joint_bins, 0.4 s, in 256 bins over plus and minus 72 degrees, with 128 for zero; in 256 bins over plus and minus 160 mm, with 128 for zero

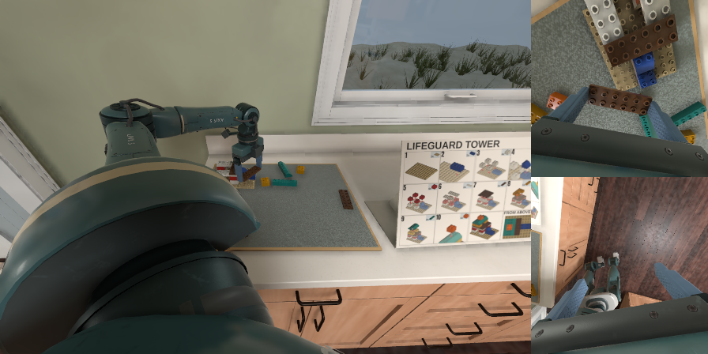R joints -16 143 44 84 -39 106 -150, 384 -272 465, 0 0 -100, 0 -100 0, 110. L joints 66 94 -75 88 -88 81 104, 342 591 86, 0 0 -100, 94 34 0, 95. Torso joints 457. Base. Head 57 37. Camera 76 73 499, 43 67 -60, 84 -54 0

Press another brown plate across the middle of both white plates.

128 128 128 128 128 128 128 255 124 131 128 103 134 127 147 197 128 128 128 128 128 128
